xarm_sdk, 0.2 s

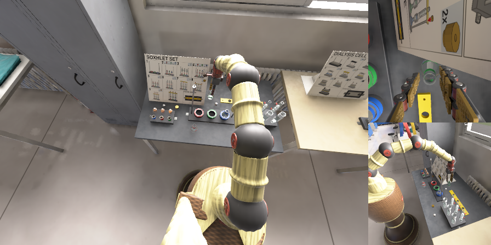R 769 201 818, 0 0 -100, 98 19 0, 41. Base. Camera 40 212 1736, 39 12 -91, 29 -96 0
arm.set_servo_cartesian([768.6, 200.6, 817.7, -179.9, -0.1, 101.0])
arm.set_gripper_position(264)
base.move(0.0, 0.0, 0.0)

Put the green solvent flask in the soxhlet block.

arm.set_servo_cartesian([768.5, 200.1, 812.8, -180.0, -0.1, 101.0])
arm.set_gripper_position(251)
base.move(-0.1, 0.0, 0.0)
